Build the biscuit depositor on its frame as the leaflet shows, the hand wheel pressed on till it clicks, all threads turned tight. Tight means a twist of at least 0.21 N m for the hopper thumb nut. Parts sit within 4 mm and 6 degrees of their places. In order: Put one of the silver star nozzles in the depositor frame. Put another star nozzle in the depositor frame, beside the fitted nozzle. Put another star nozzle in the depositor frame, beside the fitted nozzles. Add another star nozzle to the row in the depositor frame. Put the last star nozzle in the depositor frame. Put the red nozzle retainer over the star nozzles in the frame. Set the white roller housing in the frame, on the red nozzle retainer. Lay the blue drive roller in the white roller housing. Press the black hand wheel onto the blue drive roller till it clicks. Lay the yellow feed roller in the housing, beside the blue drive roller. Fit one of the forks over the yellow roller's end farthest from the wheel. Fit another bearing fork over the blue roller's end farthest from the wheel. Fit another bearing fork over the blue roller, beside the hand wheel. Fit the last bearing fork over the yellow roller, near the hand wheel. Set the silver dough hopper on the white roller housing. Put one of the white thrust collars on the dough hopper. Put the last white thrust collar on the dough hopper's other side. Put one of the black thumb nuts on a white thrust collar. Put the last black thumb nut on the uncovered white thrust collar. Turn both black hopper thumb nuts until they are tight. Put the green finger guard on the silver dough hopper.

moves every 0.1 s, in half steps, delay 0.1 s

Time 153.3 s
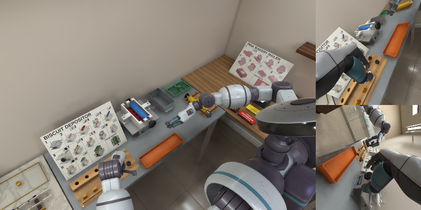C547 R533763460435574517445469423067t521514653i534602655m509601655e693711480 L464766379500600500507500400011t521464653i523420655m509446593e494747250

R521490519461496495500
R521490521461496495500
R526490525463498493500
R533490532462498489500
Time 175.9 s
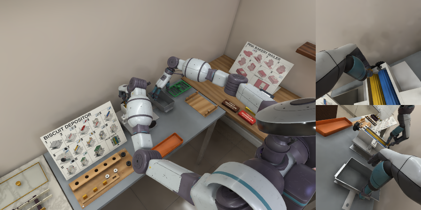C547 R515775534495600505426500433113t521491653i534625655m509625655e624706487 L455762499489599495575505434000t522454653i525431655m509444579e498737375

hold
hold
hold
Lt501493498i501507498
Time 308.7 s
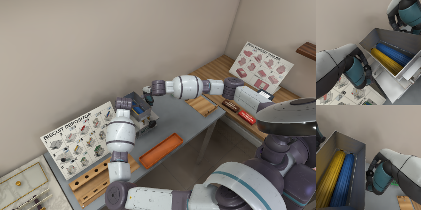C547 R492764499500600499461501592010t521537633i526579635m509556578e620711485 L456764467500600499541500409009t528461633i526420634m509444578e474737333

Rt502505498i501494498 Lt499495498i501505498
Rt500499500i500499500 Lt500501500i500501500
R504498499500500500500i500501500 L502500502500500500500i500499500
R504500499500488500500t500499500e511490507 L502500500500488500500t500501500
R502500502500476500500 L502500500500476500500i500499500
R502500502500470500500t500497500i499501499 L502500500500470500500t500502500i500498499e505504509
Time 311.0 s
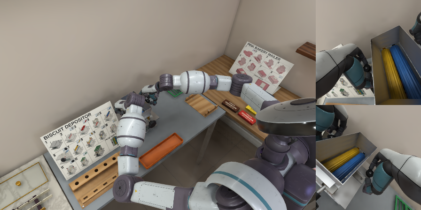C547 R492764500499600499416500555017t524532633i526584635m509554592e631707489 L456764467500600499585500447016t525468633i526416635m509446593e480741343

Rt500502500i500500499 Lt500499500
Rt500502500i500501500 Lt500498500
Rt500503500 Lt500497500
Rt500501499i501495499 Lt500497500
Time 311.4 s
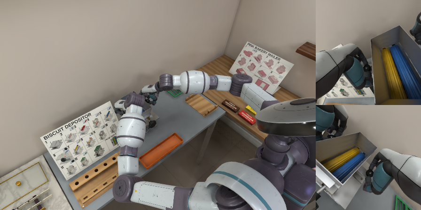C547 R492764500499600499416500555014t524534633i526583635m509554592e631707489 L456764467500600499585500447014t525465634i526416636m509446593e480741343

Rt501507496i502488495m500500497 Lt500497500
Rt501514494i503482492m500499496
Rt501515494i503483492m500500496 Lt500497498i501506498m500500498
Rt501516494i503483493m500500496 Lt501491495i502512495m500501496
Rt501516494m500500496 Lt501486493i502516493
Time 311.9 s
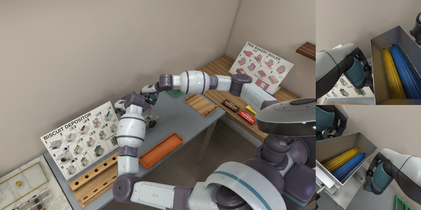C547 R492764500499600499416500555010t525536632i526580634m509554589e631707489 L456764467500600499585500447011t525463634i526416635m509446593e480741343

Ri503483492m500500496 Lm500500496
Rm500500496 Lt501486493i503516493m500500496
Lt501486494m500500496
Rt501516493m500500496 Lt501485493i503517493m500500496
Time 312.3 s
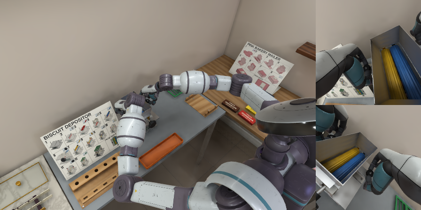C547 R492764500499600500416500555010t525537633i526580635m509554583e631707489 L456764467500600499585500447008t525462632i526419634m509446587e480741343

Lm500500496
R502498500500506500500 L502498498500506500500
R502498500500518500500m500502498 L500498498500520500500m500500497
R502498500500528500500 L500498498502530500500
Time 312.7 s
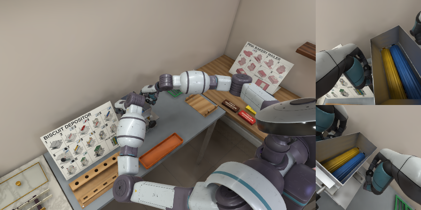C547 R492764500499600499418500558010t525537633i526580635m509554580e631707488 L457764467499600499583500444008t525461632i526419634m509446582e479740341

R502498498500532500500 L498498498502532498500m500499498
R502498498500532500500 L498498498500532498500
R502498498500532500500e477500495 L498498498500532500500m500498498e483486476
R502498498502532498500 L498498498502532500500
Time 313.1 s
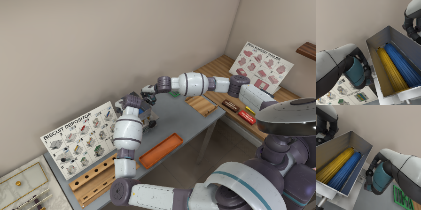C547 R493764500499600499434500575010t523537632i526579634m509556578e627709487 L457764468499600499568500426008t527461632i526420634m509445580e476739337

R500498498502530498500 L496498499502532498500
R499498496500532500500 L495498497500532498500
R502498498500532500500 L496498499500534498500
R502498498502524498500 L498498498502526498500
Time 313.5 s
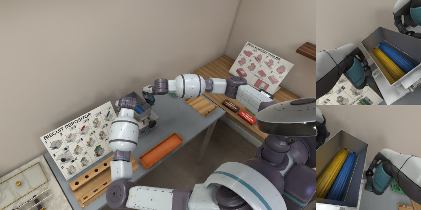C547 R493764500499600499454501589009t521538632i526579634m509556578e622710486 L456764468499600499549499413009t529461632i526420634m509444578e474736334

R499498496502512498500 L498498498502514498500
Rt507515493i503485493
hold
hold
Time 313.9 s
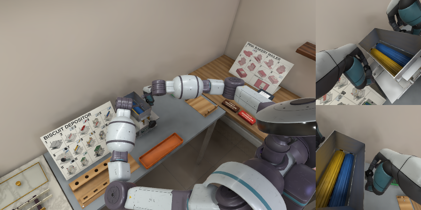C547 R493764500500600499460501592009t520538632i527579634m509556578e620710485 L456764468499600499541500409009t529462632i526420634m509444578e473736333

R500500498t504508497i501492497 Lt498492497i502508497
Rt499500500i499500500 L498500498t500499500i500501500
R499500496500502500500t499500500 Lt500501500i500499500
R500500498t500499500i499500500 L500500498
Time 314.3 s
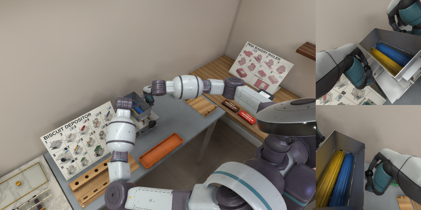C547 R493764500500600499460500592011t519537633i527580634m509556578e620710485 L456764468499600499541500409010t530463633i526419635m509444578e473736333

Ri500500499 Lt499501499i500500499
R502500500t501498500 Li500500499
Rt501494502i500504500m500500501 L500498500t499505501i499496500m500500501
Rt503492501i499507501m500499506 Lt497509502i499494500m500501506
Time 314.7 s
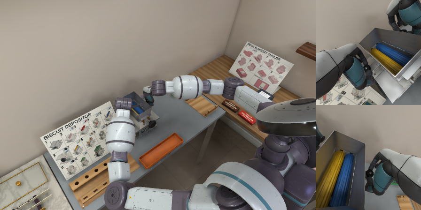C547 R493764500500600499461501592015t519534633i526582634m509556578e620711485 L456764467500600499541499409014t529465632i526417634m509444579e473736333

Rt504495500i499507501m500499507 Lt496507501i499494501m500500507
Ri499504500m500500507 Lt497503500i500498501m500500507
R498498500i499500500m500500507 Lt498500499m500500507
Rt501500500i500499500m500500506 L500498502t499500500i500501500m500501506
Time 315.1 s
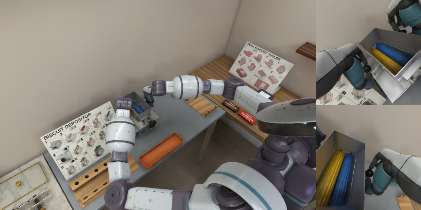C547 R493764499500600499461500592023t523529633i525589635m509555586e620710485 L456764467500600499541499409023t525471633i525412635m509445586e473736333

R500498500m500499505 Lt499500500m500501505
hold
hold
hold
R500498500500486500500 L500500498500486500500
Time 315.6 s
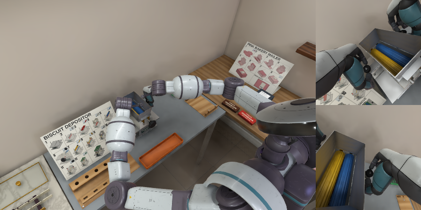C547 R493763499500600499461500592022t524528633i525588635m509554592e620710485 L456763468500600499541499409022t524471633i525412635m509446593e473736333

R500500502500474500500e522488511 L500500498500474500500
R500500502500468500500 L502500500500468500500
R500498500498468500500 L504500501500468500500
R500498500498468502500 L504500501500468502500
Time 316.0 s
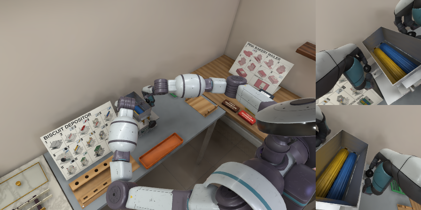C547 R493763500500600500442501582022t524528633i525588635m509554592e625708487 L456763467501600500559499420022t524471633i525412635m509446593e475738335

R500500502500468502500 L500500498498468502500
R500502500498468500500 L500500498498468500500e509502519
R500500502498468500500 L502500500500470500500
R498498502498468502500 L502500500498470502500
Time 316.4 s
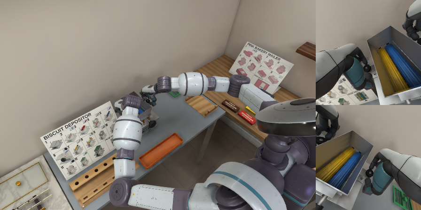C547 R493763500500600500425500566022t524528633i525588635m509554592e629707488 L456763467501600500576500436022t524471633i525412635m509446593e477739339

R500502500498472502500 L502502500498470502500
R500500500500482500500 L500498502498480502500
R500500502500494500500 L500500500
L500500500500500500500
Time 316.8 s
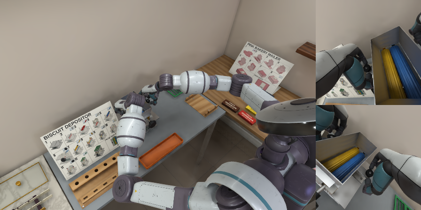C547 R493763500500600500416500554022t524528633i525588635m509554592e631707489 L457763467500600499585500447022t524471633i525412635m509446593e479740342

hold
hold
hold
L500500500
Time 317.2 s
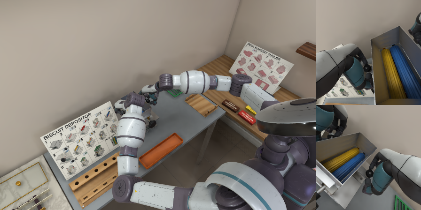C547 R492763500500600500416500555022t524528633i525588635m509554592e631707488 L457763467500600500585500447022t524471633i525412635m509446593e479741342

R502502500
hold
hold
hold
Rt500504500i500497500 Lt500497500i501504500
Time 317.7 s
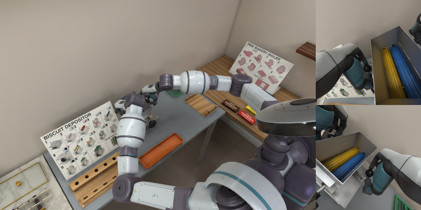C547 R493764500500600500416500555022t524528633i525588635m509554592e631707489 L457763467500600500585500447022t524471633i525412635m509446593e479740342

Rt500505500i500496500 Lt500495500i501505500
Ri500496500 Li501505500
Ri500496501 Li499500500
Rt500502500i500496500 Lt500498500i500499500
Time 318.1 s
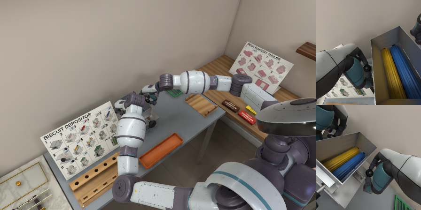C547 R493764500500600500416500555015t524533633i526584635m509554592e631707489 L456763467500600500585500447015t524467633i526416636m509446593e479740342

Rt500502500i500501500
Rt500503500 Lt500498500
Rt500498500i500499500 Lt500497500
Rt501504498i502491497m500500498
Rt502511495i503485494m500499496
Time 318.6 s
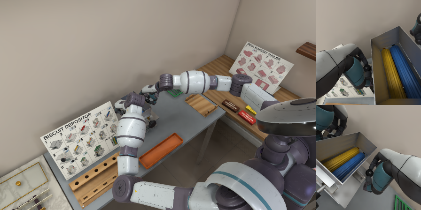C547 R493764500500600500416500555014t524535633i525584635m509554592e631707489 L457763467500600500585500447013t525464633i526415636m509446593e479741342

Rt502517493i503481492
Rm500500496 Lt500501499i500503499
Rt501516494m500500496 Lt500495497i501509497m500500497
Rm500500496 Lm500501496
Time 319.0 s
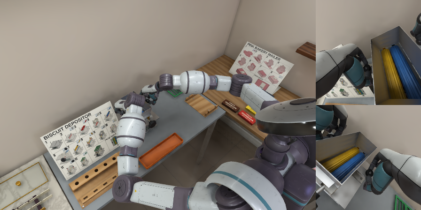C547 R493764500500600500416500555010t525537632i526580635m509554587e631707489 L457763467500600500585500447012t525463633i526416635m509446592e479741342

Rm500500496 Lt500494498i501508497m500500496
Rm500500496 Lt500493497i501508496m500500496
Lt501492497i502510496m500500496
Ri503482492m500501497 Lt501491497i502511496m500500496
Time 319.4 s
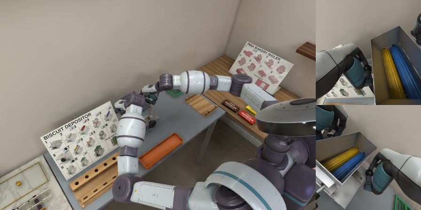C547 R493764500500600500416500555010t524537633i526581635m509554583e631707489 L457763467500600499585500447010t524462632i526417635m509446588e479740342

R500498498500506500500e498494500 L500498498500508500500m500500496
R500498498500518500500e492496499 L500500500500520500500i502511496m500500496
R500498498500528500500m500501499 L500500500500528500500t501488495i502513495m500500496
R502498498500532500500 L500500498500532500500t501486494i502514494m500499497
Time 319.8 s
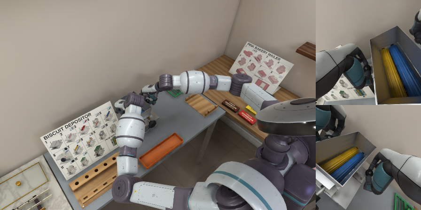C547 R493764500500600499420500560010t524537633i526580635m509555580e631707488 L456763467500600499581499442010t525462633i526418635m509446582e479740341

R502498498500532500500 L500500498502532500500t500485493i503516493
R500498498502532500500 L500500500502532500500t499484493i503517492m500499499
R500498498502532500500 L498500500502532500500t499483492i504518491m500499499
R502498498502532500500 L498500500500534500500
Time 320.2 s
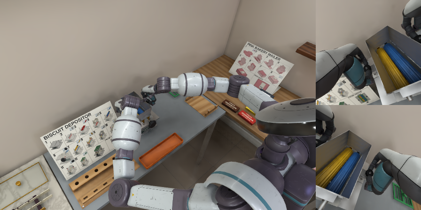C547 R493764500499600499436500577009t522537633i526579635m509556579e627709487 L456763467499600499566500425010t528462633i526418635m509445579e476739337

R502498498502532498500e473500494 L498500500500534500500e483484482
R502498498500532498500t506515493i503484492 L498500498500532498500
R500498498502526500500 L496500499502524498500
R500498498502514500500 L498500498502512498500
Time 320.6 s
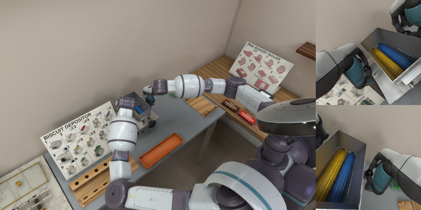C547 R493764500499600499456501590009t520538633i526579634m509556579e622710486 L457763468499600499546499411009t529462633i527419635m509444579e473736334

hold
L498500500500502500500
hold
hold
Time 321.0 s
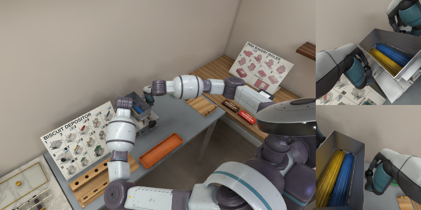C547 R493764500499600499460500592009t520538632i526579634m509556579e621710485 L457763468500600499541499409009t529461633i527419635m509444579e473735333

Rt504508497i501492497 L496502499t498492497i501509497
R500500498t501500500i500499500 Lt500501500i500501500
Rt500499500i500501500 Li500499500
R502498498 L498502498
Rt500499500 Lt499501500i500499500
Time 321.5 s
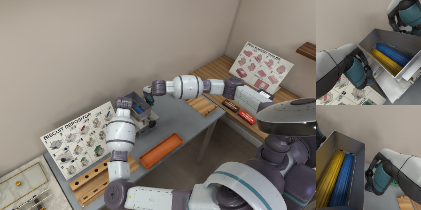C547 R493764500499600499461500592011t520536633i526581635m509556579e620710485 L456763468500600499541499409011t530463633i527418635m509444579e473735333

Rt500498500i500500499 Li500499500
Rt500494500i499503499m500500501 L500498500t499506500i499495500m500500501
Rt502493501i499506500m500499506 Lt497509501i498493500m500501506
Rt503495500i499507500m500500507 Lt496507500i498496500m500500507
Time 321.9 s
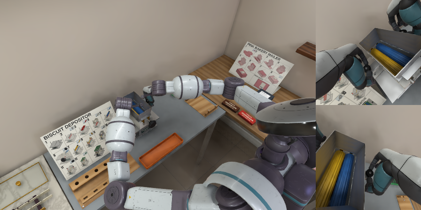C547 R493764499500600499461500592019t520531633i525585634m509555581e620710485 L456763467500600499541499409019t528469633i526413635m509444581e473735333

Ri499504501m500500507 Lt496503500m500500507
Rt502500500i500501501m500500507 L500500500500494500500t498500500i500501500m500500507
Ri500499501m500499506 L500500500500480500500m500501506
Ri500499500 L500500500500470500500m500501505
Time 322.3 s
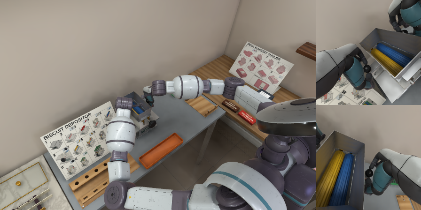C547 R493764500500600500461500592022t523529633i525588635m509554591e620710485 L456763467500600499547499412022t525472633i525412635m509445590e473736334

Rm500500502 L502500500500468500500
L502500500500470500500
L502500500500470502500
L502502500500468502500
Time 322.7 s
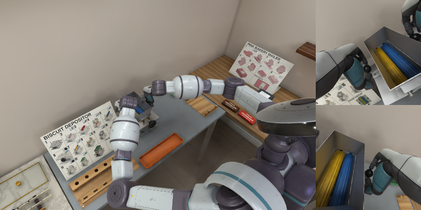C547 R493763500500600500461500592022t524529633i525588635m509554593e620710485 L456763467500600500566500425022t525471633i525412635m509446593e476738336

L502502500498468500500
L502500500498468500500
R497500496 L500500500498466500500
L502502502496472501500
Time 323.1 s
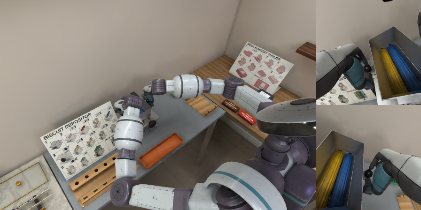C547 R493763501500600497462503592022t524529633i525588635m509554593e621710485 L456763467500600502579501439022t525471633i525412635m509446593e478740338

hold
hold
hold
L498500500494496497500
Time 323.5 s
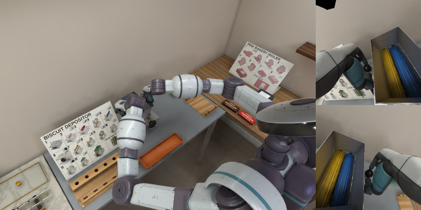C547 R493763500501600497462503593022t524529633i525588635m509554593e619710485 L457763467498600502584503446022t525471633i525412635m509446593e479742340

Lt499497500i500503500
Lt499495500i500505500
hold
Lt500497500i500499500
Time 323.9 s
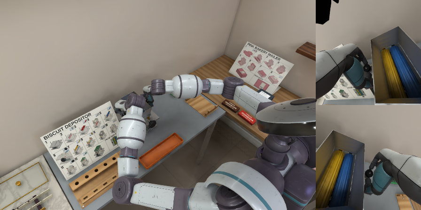C547 R493763500501600498462503593022t524529633i525588635m509554593e619710485 L457763467498600501584503446017t524468633i525415635m509446593e479741341

Li500499500
Lt500499500
Lt500498500
Lt500497500
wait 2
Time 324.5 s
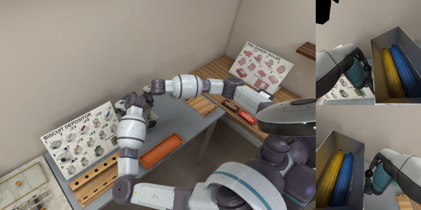C547 R493763500501600498462503593022t524529633i525588635m509554593e619710485 L457763467498600501584502446014t524464634i525414636m509446593e479741341

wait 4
Lt501500499i501504499m500500499
Lt501493496i502511496m500500497
Lt502487494i503517493m500501496
Lt502486493i503517492m500500496
Lt502485494i503517493m500500496
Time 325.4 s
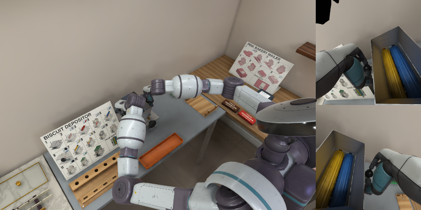C547 R493764500501600498463503593022t524529633i525588635m509554593e619710485 L456763467498600501584502446009t525462632i526417635m509446589e479741341

Lm500500496
Lm500500496
Lt501485493m500500496
L500500500495504497500
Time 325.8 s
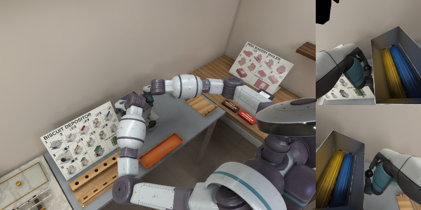C547 R493763500501600498463503593022t524529633i525588635m509554593e619710485 L457763467498600501584502446009t525461633i526417635m509446585e479741341

L498500500495516497500m500500496e487486494
L498500500497526496500
L498500500499532496500
L498500500499532496500m500498498
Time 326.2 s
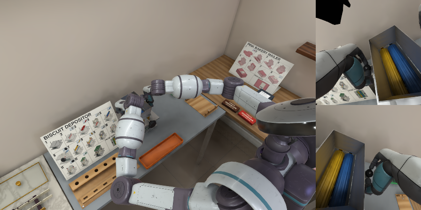C547 R493763500501600499462501593022t524529633i525588635m509554593e619710485 L456763467498600499578501437009t526461633i526418635m509446580e477739339

L496498501499532496500
L498498500502532498500
L496498501502534498500
L496498501502534498500
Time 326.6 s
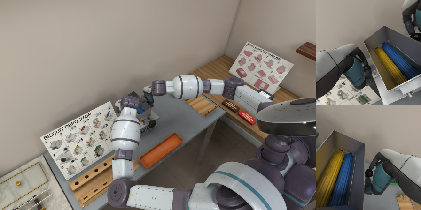C547 R493764500500600500461500592022t524529633i525588635m509554593e620710485 L457763467499600499561499421009t527461632i526419635m509444578e475738336

L496498501502534500500
L496498501502526500500
hold
hold
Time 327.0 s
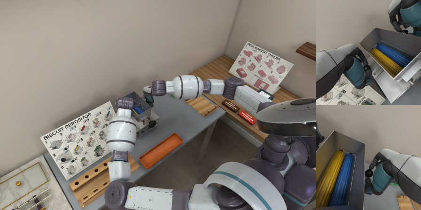C547 R493763500500600500461500592022t524529633i525588635m509554593e620710485 L457763467499600499543499410009t529461632i526419635m509444578e473736334

hold
L498500500t498492497i501508497
Lt501500500i500501500
Lt500501500i500499500
hold
